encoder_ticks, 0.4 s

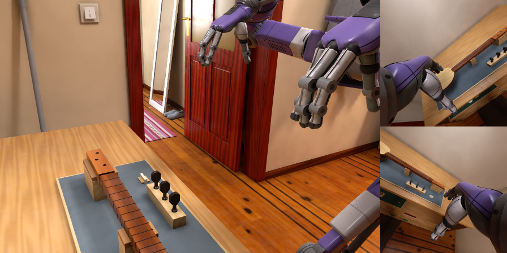R joints 134 74 -58 135 -90 100 -122, 399 -245 303, 0 0 -100, 100 0 0, 96, tips 15 -12 123, 21 106 124, 4 106 125, -13 107 122. L joints 140 61 -70 119 83 -97 56, 478 214 324, 0 0 -100, -100 0 0, 96, tips 15 12 123, 21 -106 124, 4 -106 125, -13 -107 122. Torso joints 335. Base. Camera 799 518 452, -34 -87 -36, -93 36 1
3567,2892,1393,3580,1024,3184,665,96,15,-12,123,21,106,124,4,106,125,-13,107,122,3646,2737,1254,3402,2997,940,2690,96,15,12,123,21,-106,124,4,-106,125,-13,-107,122,335,0,0,2048

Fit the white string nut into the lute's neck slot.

3562,2887,1387,3571,1016,3181,660,96,15,-12,123,21,106,124,4,106,125,-13,107,122,3642,2732,1250,3391,2991,944,2684,96,15,12,123,21,-106,124,4,-106,125,-13,-107,122,335,13,0,2048
